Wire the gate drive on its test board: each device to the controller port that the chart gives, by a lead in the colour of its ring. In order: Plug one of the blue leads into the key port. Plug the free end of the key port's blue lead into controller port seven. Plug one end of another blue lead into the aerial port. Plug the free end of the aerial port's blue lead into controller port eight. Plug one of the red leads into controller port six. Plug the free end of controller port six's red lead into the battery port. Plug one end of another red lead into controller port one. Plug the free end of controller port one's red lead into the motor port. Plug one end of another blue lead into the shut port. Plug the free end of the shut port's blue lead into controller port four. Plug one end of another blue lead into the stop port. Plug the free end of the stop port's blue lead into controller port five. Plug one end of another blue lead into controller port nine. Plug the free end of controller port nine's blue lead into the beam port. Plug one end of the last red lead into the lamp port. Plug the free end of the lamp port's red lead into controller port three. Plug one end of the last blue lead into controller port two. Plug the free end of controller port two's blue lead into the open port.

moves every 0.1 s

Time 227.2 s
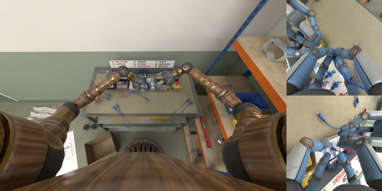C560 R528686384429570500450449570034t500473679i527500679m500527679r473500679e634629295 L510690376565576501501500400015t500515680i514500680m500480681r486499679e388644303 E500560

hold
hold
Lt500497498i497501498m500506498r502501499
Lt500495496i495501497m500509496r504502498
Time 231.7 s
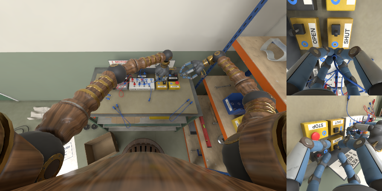C560 R589681408429570500450449570034t500473679i527500679m500527679r473500679e639613304 L539699408494600502571505430007t500514679i513500679m500487680r487500679e461608343 E500560

L499512497
L498514497
L498511497
L499508498
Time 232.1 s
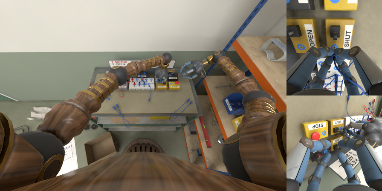C560 R589681408429570500450449570034t500473679i527500679m500527679r473500679e639613304 L538706408494600501571505430007t500514679i513500679m500487680r487500679e463610342 E500560

L499506498
L499504498
L498503499
L498501499
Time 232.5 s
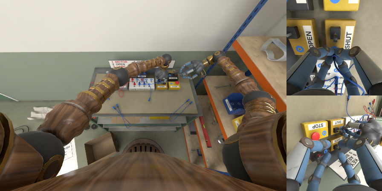C560 R589681408429570500450449570034t500473679i527500679m500527679r473500679e639613304 L539708408494600501571505430007t500514679i513500679m500487680r487500679e464611341 E500560

hold
L498500498
hold
Lt500474483i463500472m500538471r537500472
Lt500468477i456500463m500545462r544500463
L499501498t500468476i455500462m500546460r545500461
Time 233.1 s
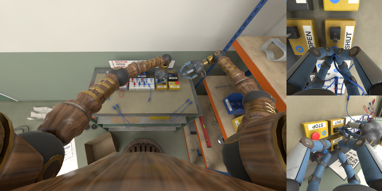C560 R589681408429570500450449570034t500473679i527500679m500527679r473500679e639613304 L539708408494600502571505430007t500513679i513500679m500487679r487500679e464611341 E500560

L498505498t500468476i455500461
L498508498
L498509498
L498510498
